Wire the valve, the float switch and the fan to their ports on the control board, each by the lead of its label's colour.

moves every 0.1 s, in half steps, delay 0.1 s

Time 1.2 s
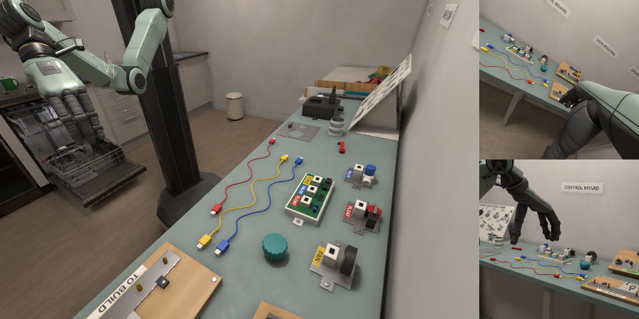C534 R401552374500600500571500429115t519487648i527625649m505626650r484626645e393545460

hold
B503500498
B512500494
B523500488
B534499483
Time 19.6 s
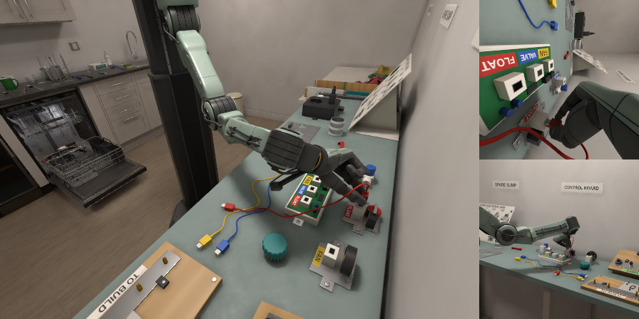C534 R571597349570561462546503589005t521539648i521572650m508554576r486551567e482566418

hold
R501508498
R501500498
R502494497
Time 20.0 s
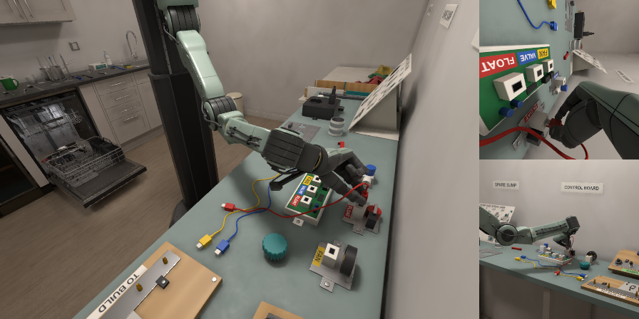C534 R571596349569561462546503589005t522539648i521572650m508554576r486551567e482566418

R501488498
R500488500t501520493i504478492
Rt500513496i502486495
Rt500510497i502489496
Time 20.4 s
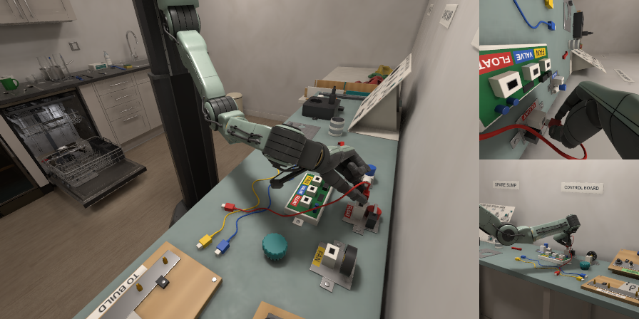C534 R571595349569562462546503589006t522538648i521572650m508554576r486551567e482566418

hold
hold
R499496502
R496492502499500502500
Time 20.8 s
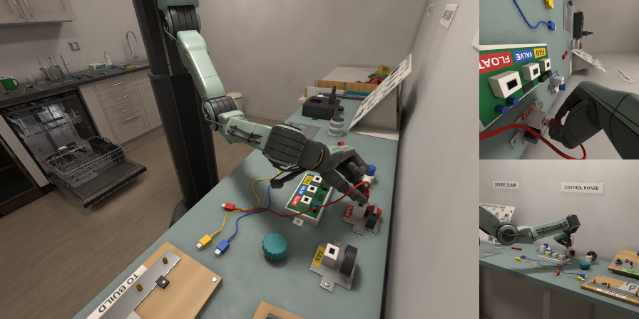C534 R571594349569562462546503589006t522538648i521572650m508554576r486551567e482566418

R495490504
R496492502499498502500
R499496502
hold
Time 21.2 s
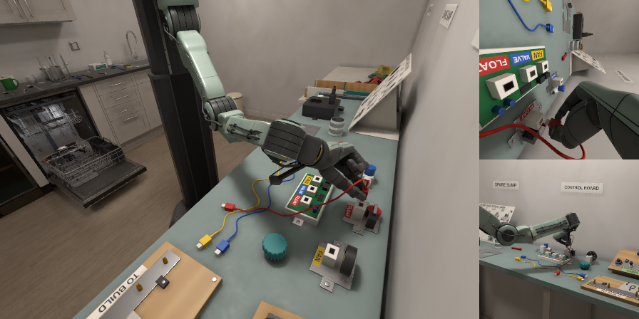C534 R570593350569562462545504589006t522538648i521572650m508554576r486551567e482566418

hold
hold
R500504500
R499508497503502499500
R500510496
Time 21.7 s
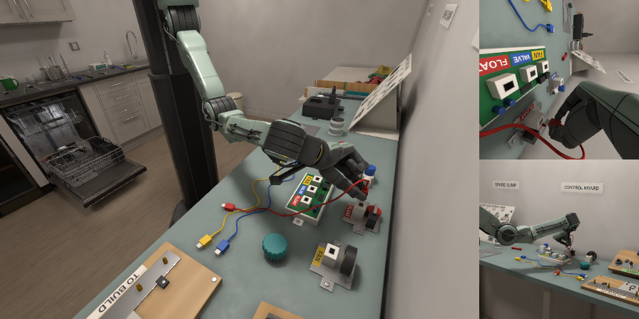C534 R570594349568562462546504589006t522538648i521572650m508554576r486551567e482566418

R501510498503500499500
R499510502503500499500
R496510502
R501510498
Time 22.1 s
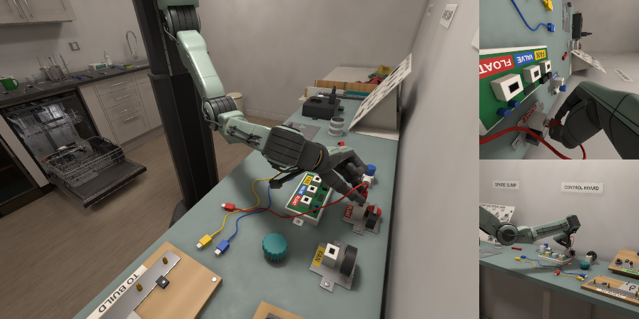C534 R570596349569563463546502589006t522538648i521572650m508554576r486551567e481566418

R506506494
R503506499
R496508502t499510498
R497510501t500513497i502486496
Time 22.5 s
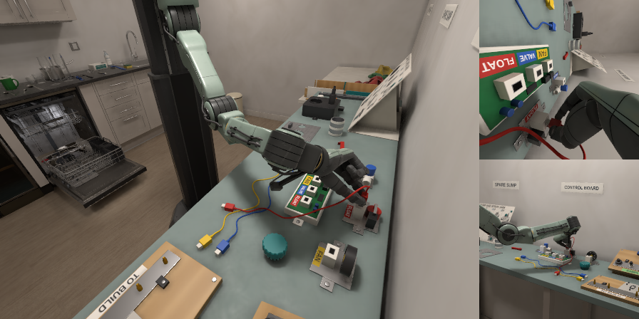C534 R570597349569562463546502589006t521538648i521572650m508554576r486551567e481566418

R501512498503500499500t501516496i503484495
R502514497t502518494i503481493
R503516495t503521493i504479492
R502516497502500501500t504523492i504476491
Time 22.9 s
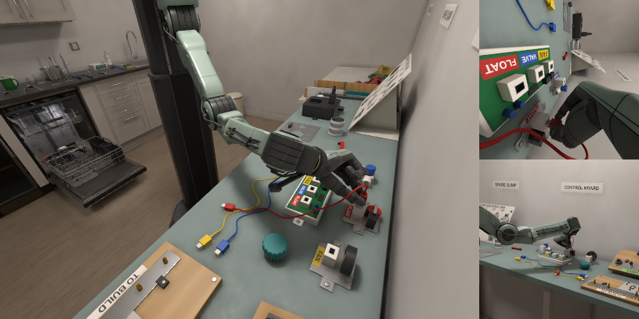C534 R570597349570562464546501589005t519539648i522572650m508554576r486551567e481565417

Rt504523492i504475490
hold
hold
R502518497502500501500t506532487i507467485
R502522497t506534486i507465484
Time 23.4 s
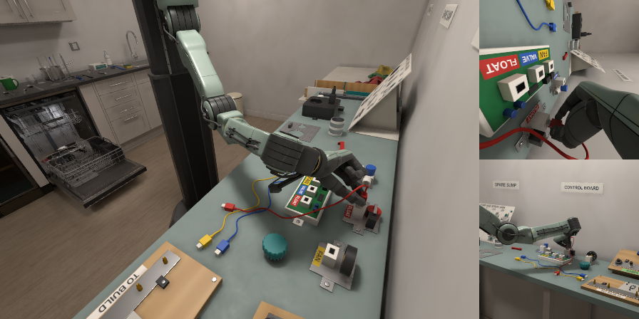C534 R570597349570562464546500589004t519540648i521572650m508554576r486551567e481565417

R500526496502500501500i507465483
R501530494503500502500i507464483
R503534495t505534486
R501538494503502502500
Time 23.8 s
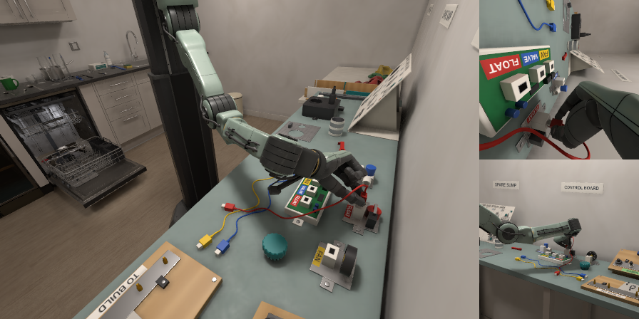C534 R570598349571561465546499589004t518540648i521572650m508554576r486551567e481564416

R503542495
R503542495
hold
hold
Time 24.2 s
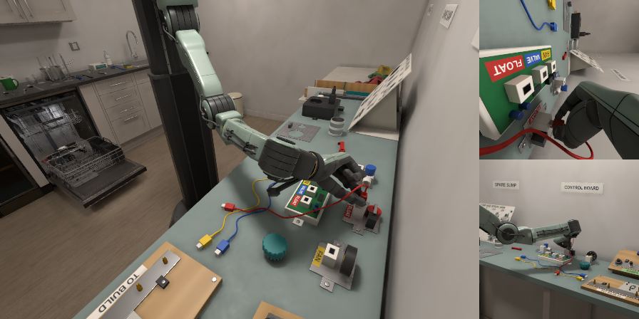C534 R570599349571561464547498588003t514542647i521573650m508554576r486551567e481565417

R505538496
hold
R505536496
R505526496
R505518499
